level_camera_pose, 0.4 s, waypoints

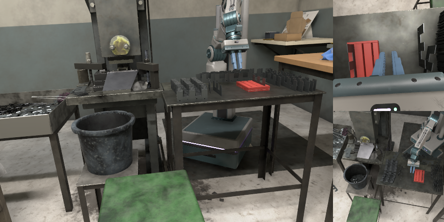R 311 175 1098, 5 90 -42, -99 0 -12, 13. Base. Camera 983, -2 32 95, 100 5 0
R578544525505590458401500488013 B500500500

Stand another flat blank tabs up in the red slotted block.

R567542521505590457401500488013
